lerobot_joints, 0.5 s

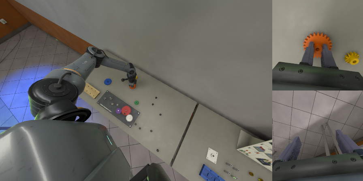R joints -37 90 -57 119 5 -28 88, 20 -440 95, 0 0 -100, 0 100 0, 94. L joints 47 52 -92 72 -47 -13 61, 401 403 23, 0 0 -100, 70 71 0, 23. Torso joints 622. Base. Head 54 69. Camera 193 45 929, 21 29 -93, 81 -59 0
{"right_j1.pos": -37.0, "right_j2.pos": 90.4, "right_j3.pos": -57.4, "right_j4.pos": 118.8, "right_j5.pos": 5.0, "right_j6.pos": -28.4, "right_j7.pos": 87.9, "right_grip.pos": 100, "left_j1.pos": 47.0, "left_j2.pos": 51.5, "left_j3.pos": -92.4, "left_j4.pos": 72.3, "left_j5.pos": -46.6, "left_j6.pos": -13.4, "left_j7.pos": 61.3, "left_grip.pos": 24, "t1.pos": 622.1, "forward.pos": 0.0, "left.pos": 0.0, "turn_left.pos": 0.0, "pan.pos": 54.1, "tilt.pos": 68.8}

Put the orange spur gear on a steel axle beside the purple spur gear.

{"right_j1.pos": -37.0, "right_j2.pos": 90.4, "right_j3.pos": -57.4, "right_j4.pos": 118.8, "right_j5.pos": 5.0, "right_j6.pos": -28.5, "right_j7.pos": 87.9, "right_grip.pos": 100, "left_j1.pos": 48.5, "left_j2.pos": 55.8, "left_j3.pos": -91.0, "left_j4.pos": 80.1, "left_j5.pos": -50.0, "left_j6.pos": -15.6, "left_j7.pos": 64.1, "left_grip.pos": 0, "t1.pos": 622.2, "forward.pos": 0.1, "left.pos": 0.1, "turn_left.pos": 0.0, "pan.pos": 53.9, "tilt.pos": 68.8}
